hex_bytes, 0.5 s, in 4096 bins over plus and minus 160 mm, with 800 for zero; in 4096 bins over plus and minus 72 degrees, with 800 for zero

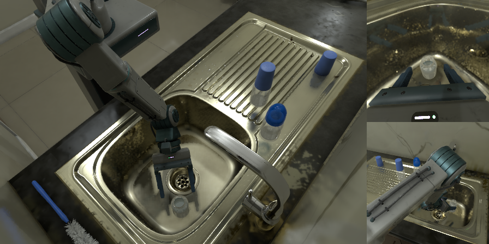R -68 759 259, 13 59 -80, -99 0 -17, 82. Camera 1516, -5 83 55, 100 7 0

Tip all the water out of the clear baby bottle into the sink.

7097FBA90800800800406
